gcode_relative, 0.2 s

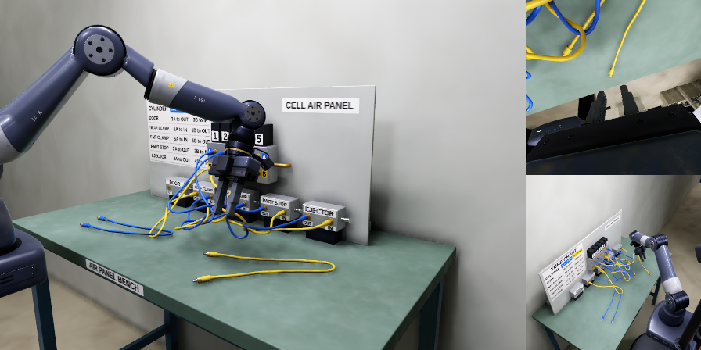R 433 -363 147, -45 -5 -89, 0 -100 6, 29. Base. Camera -160 -943 390, 77 61 -20, 62 -79 -1

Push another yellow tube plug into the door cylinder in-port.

G91 G1 X-21.5 Y1.4 Z-13.8 A1.7 B0.5 C-12.1 S28.5
